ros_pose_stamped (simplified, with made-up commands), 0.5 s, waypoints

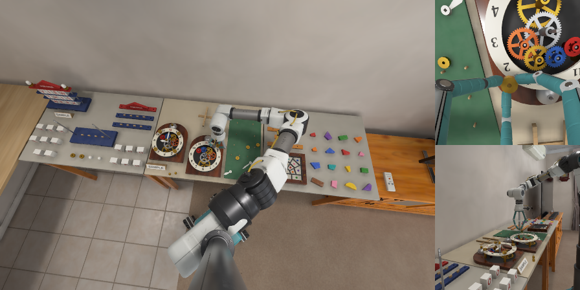R 380 -337 116, 0 0 -100, 100 8 0, 19, tips 0 -14 199, 16 10 199, -14 6 199. Base. Head -39 67. Camera 20 -48 1228, 30 -24 -92, -62 -78 0
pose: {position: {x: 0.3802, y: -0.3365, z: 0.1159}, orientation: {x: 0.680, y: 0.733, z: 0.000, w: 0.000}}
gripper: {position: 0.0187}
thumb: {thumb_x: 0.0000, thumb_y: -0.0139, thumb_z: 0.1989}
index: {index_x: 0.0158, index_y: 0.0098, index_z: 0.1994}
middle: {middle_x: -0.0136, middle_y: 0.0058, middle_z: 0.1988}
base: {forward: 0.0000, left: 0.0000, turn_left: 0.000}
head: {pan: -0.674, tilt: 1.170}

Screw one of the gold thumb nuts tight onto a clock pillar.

pose: {position: {x: 0.4031, y: -0.3363, z: 0.1019}, orientation: {x: 0.602, y: 0.799, z: -0.001, w: 0.001}}
gripper: {position: 0.0037}
thumb: {thumb_x: 0.0000, thumb_y: -0.0044, thumb_z: 0.1960}
index: {index_x: 0.0004, index_y: 0.0003, index_z: 0.1940}
middle: {middle_x: 0.0014, middle_y: 0.0024, middle_z: 0.1939}
base: {forward: 0.0007, left: 0.0005, turn_left: 0.000}
